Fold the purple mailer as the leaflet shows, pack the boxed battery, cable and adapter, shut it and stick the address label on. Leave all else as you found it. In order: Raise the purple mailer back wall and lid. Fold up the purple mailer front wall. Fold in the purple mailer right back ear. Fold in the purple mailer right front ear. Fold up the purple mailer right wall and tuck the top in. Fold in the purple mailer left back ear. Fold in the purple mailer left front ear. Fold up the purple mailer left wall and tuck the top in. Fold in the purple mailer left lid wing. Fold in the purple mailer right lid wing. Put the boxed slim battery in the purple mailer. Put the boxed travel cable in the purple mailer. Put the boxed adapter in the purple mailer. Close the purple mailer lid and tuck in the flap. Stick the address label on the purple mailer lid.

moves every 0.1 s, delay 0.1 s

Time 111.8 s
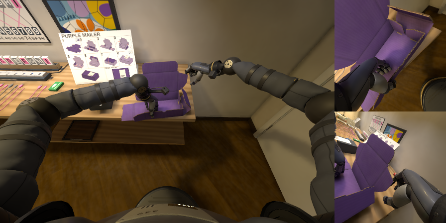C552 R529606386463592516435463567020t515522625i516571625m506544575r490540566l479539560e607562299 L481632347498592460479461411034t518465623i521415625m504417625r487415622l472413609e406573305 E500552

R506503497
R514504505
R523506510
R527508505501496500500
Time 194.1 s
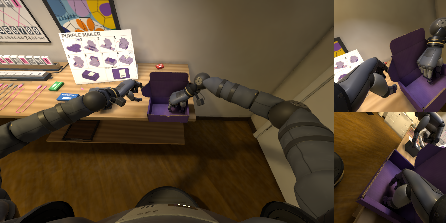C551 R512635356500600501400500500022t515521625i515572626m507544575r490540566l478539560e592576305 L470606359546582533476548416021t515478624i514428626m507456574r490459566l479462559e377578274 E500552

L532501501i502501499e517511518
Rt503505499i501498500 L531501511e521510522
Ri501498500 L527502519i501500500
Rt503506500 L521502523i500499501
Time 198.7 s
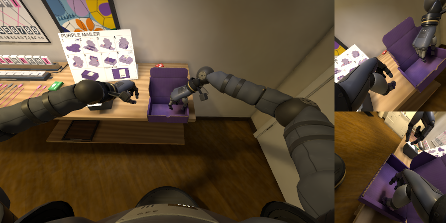C552 R514625354500600500400500500027t516518624i515576625m507544575r490540566l478539560e596572304 L464603347517597517472521406002t516466623i516443623m506456573r490460565l479461558e377569279 E500552

R517459499500502504500 L527508496492490510500t499503501i499494501m500500501r500500501l500500501
R526465500500504508500 L529507501493492507500e538502536
R534472501501505513500 L530506506494495504500m500500502r500500502l500500502e536500530
R539478502501505516500 L531506508495498503500m500500501r500500501l501500501
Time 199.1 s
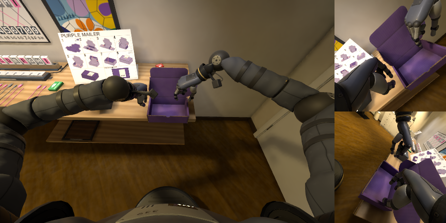C552 R521607354494600501400494505029t515517624i515577625m507544575r490540566l478539560e604565300 L475607345503600507483507402004t515467623i516439625m506456573r490460565l478461559e392571295 E500552

R540480502501505517500 L531507509495499502500i500499500
R540482503501506517500 L529507511495499501500
R537483504500506517500 L527508511495499500500
R529488506497506516500e513506482 L521511509
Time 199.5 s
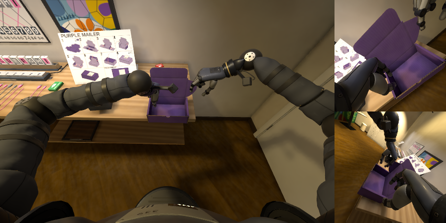C552 R537598355469595504406469512029t515517624i515577625m507544575r490540566l478539560e617568287 L488609349499600498486498401010t515471624i515436625m506456574r490460566l479461560e406572305 E500552

R520493508494506515500e506506490 L513515508
R511497510491506514500e499508498 L506518508502500500500
R506500511489507514500 L503520508503500500500
R505502510489507514500 L502521507503501499500
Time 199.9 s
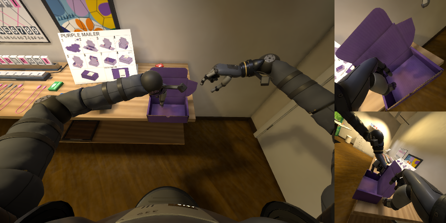C552 R546593359446584500419448526029t515517624i515577625m507544575r490540566l478539560e620572282 L495616353499600497486497401010t515471624i515436625m506456574r490460566l479461560e414576307 E500552

R506501510489506513500 L502520507503501499500
R506501511489506513500e493515502 L502520506503501499500e501507497
R506501511489507513500e491521500 L502521506503501499500
R506502510489507513500e490522499 L502520507503501500500
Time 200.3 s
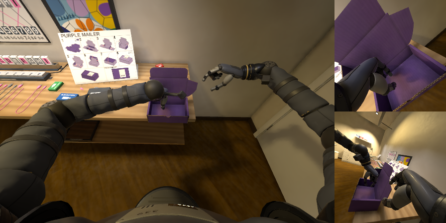C552 R548593363432573493431440541029t515517624i515577625m507544575r490540566l478539560e618576283 L496624356500600501485501401010t515471624i515436625m506456574r490460566l479461560e414579306 E500552

R505501508491505511500e491518499 L502519505503501500500
R503500505494504508500e494513498 L502517504
R501500503496503505500e496509499 L501517502
L500515501
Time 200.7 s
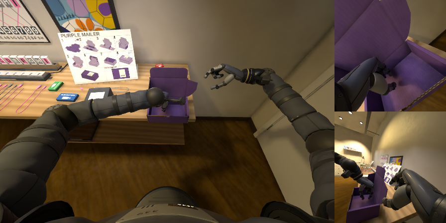C552 R550593366420559491447436555029t515517624i515577625m507544575r490540566l478539560e614585282 L496633359500600504484504401010t515471624i515436625m506456574r490460566l479461560e416583305 E500552

L499513500
L499515499500500500500
L499517500
L498517501t503501501
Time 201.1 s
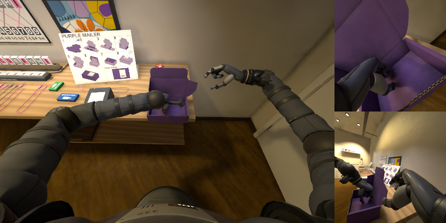C551 R550592367419558491447436556029t515517624i515577625m507544575r490540566l478539560e614585284 L497635360501600505483505402009t513470624i515436625m506456574r490460566l479461560e416584306 E500552

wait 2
Lt504501501
hold
Lt505501502
R501501504
